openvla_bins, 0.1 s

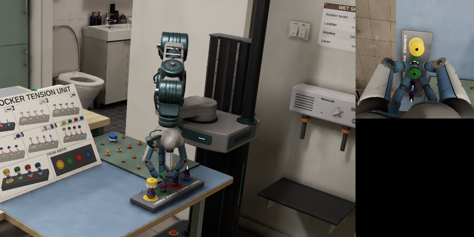R -42 169 1544, -8 95 31, -23 -32 92, 35, tips 0 -27 158, 27 0 157, 0 28 158, -28 0 158. Base. Camera 722, 9 -95 -31

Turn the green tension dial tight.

128 128 128 128 128 128 60 128 128 128 128 128 128 128 128 128 128 128 128 128 128 128
